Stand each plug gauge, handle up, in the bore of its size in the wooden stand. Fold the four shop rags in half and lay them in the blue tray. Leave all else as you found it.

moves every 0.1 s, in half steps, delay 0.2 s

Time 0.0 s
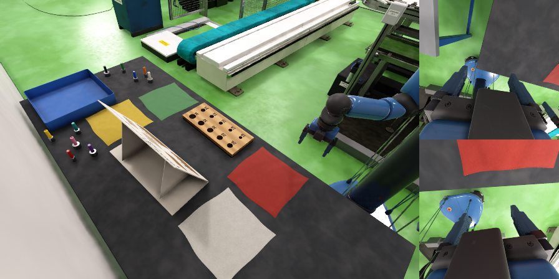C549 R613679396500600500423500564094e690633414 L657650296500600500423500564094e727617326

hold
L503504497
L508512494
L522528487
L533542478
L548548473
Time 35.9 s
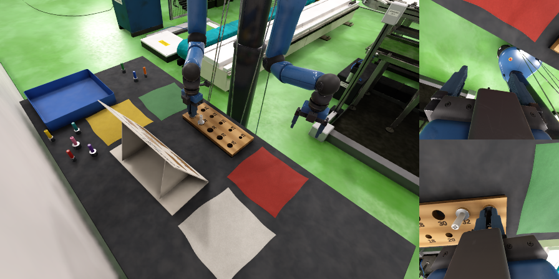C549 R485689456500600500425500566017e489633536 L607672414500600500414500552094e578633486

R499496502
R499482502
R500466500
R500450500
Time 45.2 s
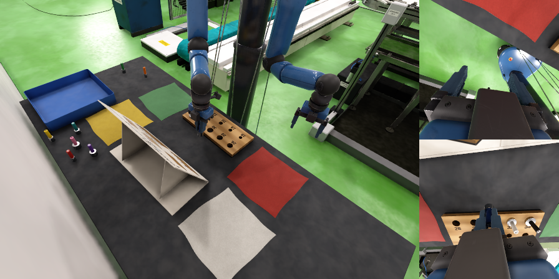C549 R496678419499600500421499562013e492625497 L607672414500600500414500552094e578633486

R589500477500492500500
R575500480498492499500
R560500486499494497500
R540498489
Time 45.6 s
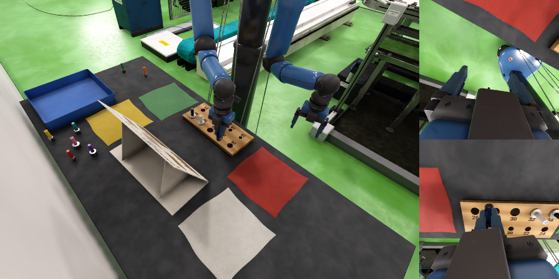C549 R519678412499600500417499555013e500620490 L607672414500600500414500552094e578633486

R524498494500498500500
R511504498
R502512501
R498512499
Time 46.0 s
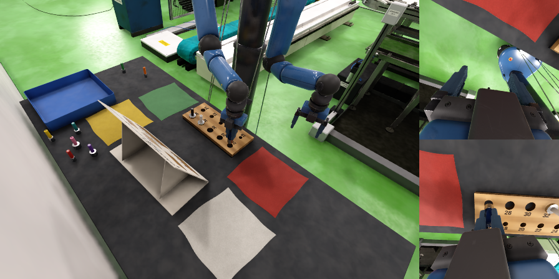C549 R529678409500600500415500552013e505617486 L607672414500600500414500552094e578633486

R497510501
hold
R500500500
hold
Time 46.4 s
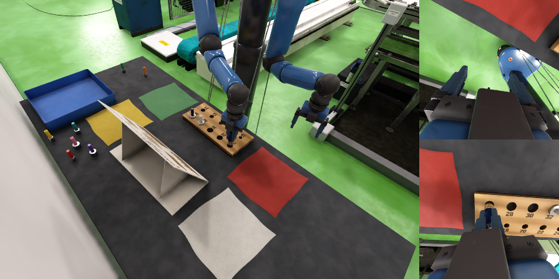C549 R529681409500600500415500552013e505617486 L607672414500600500414500552094e578633486

hold
R500500500
R499504502
R499508502
R499510502
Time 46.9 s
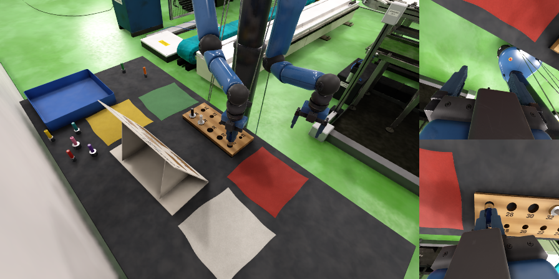C549 R529681409500600500415500552013e505616486 L607672414500600500414500552094e578633486

R500510500
R500508500
R500504500
R500504500
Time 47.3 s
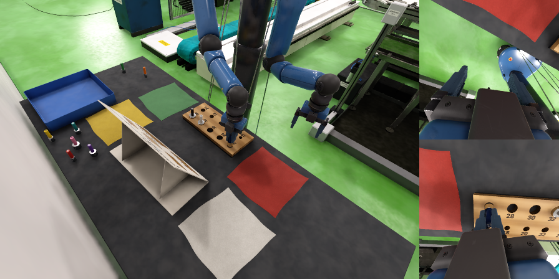C549 R529684410500600500415500552013e505616486 L607672414500600500414500552094e578633486

R502506501
R502506501
R499504502
R500506500
